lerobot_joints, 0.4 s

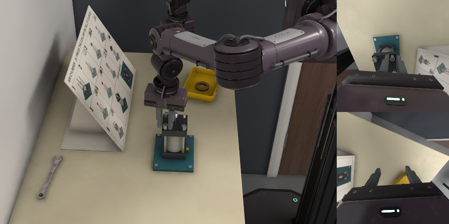R joints 99 53 -128 102 -59 -1 -158, 448 -284 935, 0 0 -100, -91 -43 0, 70. L joints 97 42 -112 103 -71 1 50, 466 185 996, 0 0 -100, 98 -18 1, 20. Torso joints 847. Base. Camera 424 1305 1995, 2 -76 -65, -100 -4 2
{"right_j1.pos": 99.2, "right_j2.pos": 52.5, "right_j3.pos": -127.6, "right_j4.pos": 102.1, "right_j5.pos": -58.9, "right_j6.pos": -0.8, "right_j7.pos": -157.6, "right_grip.pos": 64, "left_j1.pos": 97.4, "left_j2.pos": 41.6, "left_j3.pos": -112.4, "left_j4.pos": 103.1, "left_j5.pos": -71.3, "left_j6.pos": 1.1, "left_j7.pos": 50.4, "left_grip.pos": 18, "t1.pos": 847.2, "forward.pos": 0.0, "left.pos": 0.0, "turn_left.pos": 0.0}

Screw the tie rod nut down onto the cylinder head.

{"right_j1.pos": 99.1, "right_j2.pos": 52.5, "right_j3.pos": -127.6, "right_j4.pos": 102.1, "right_j5.pos": -58.8, "right_j6.pos": -0.9, "right_j7.pos": -157.6, "right_grip.pos": 64, "left_j1.pos": 96.3, "left_j2.pos": 41.8, "left_j3.pos": -111.1, "left_j4.pos": 102.9, "left_j5.pos": -72.1, "left_j6.pos": 0.7, "left_j7.pos": 103.3, "left_grip.pos": 18, "t1.pos": 847.2, "forward.pos": -0.1, "left.pos": -0.1, "turn_left.pos": 0.0}
